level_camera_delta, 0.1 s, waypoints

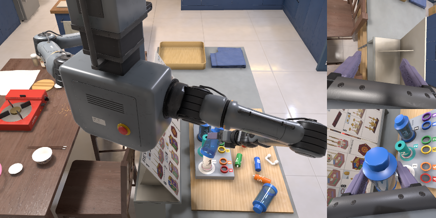R 221 1012 970, -53 60 60, 83 50 24, 67. L -190 916 1468, 42 83 38, 91 -36 -21, 94. Base. Camera 1304, -2 65 76, 100 2 0

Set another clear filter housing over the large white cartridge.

R494497507516485489494 L500500500500501499500 B500500500
